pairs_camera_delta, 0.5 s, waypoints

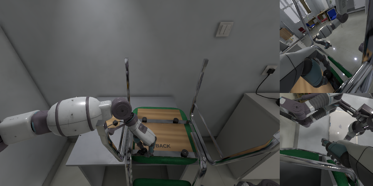R 320 449 582, -69 -6 72, -72 8 -69, 0, tips 83 118 98, 33 101 130, 7 105 137. L 21 279 575, -1 82 57, -94 -20 28, 4, tips 8 -41 153, 37 -75 154, 9 -55 87. Base. Head 0 35. Camera 1399, 0 -81 -58

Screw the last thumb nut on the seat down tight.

R: position x=+0 y=+0 z=+0 thumb thumb_x=+1 thumb_y=+0 thumb_z=+0 index index_x=+0 index_y=+0 index_z=+0 middle middle_x=+0 middle_y=+0 middle_z=+0 | L: position x=+1 y=+0 z=+0 rotation rx=-0.1 ry=+0.1 rz=+0.0 grip=+3 thumb thumb_x=-5 thumb_y=+3 thumb_z=+0 index index_x=+5 index_y=-4 index_z=+0 middle middle_x=+0 middle_y=+0 middle_z=+0 | base forward=+0 left=+0 turn_left=+0.0
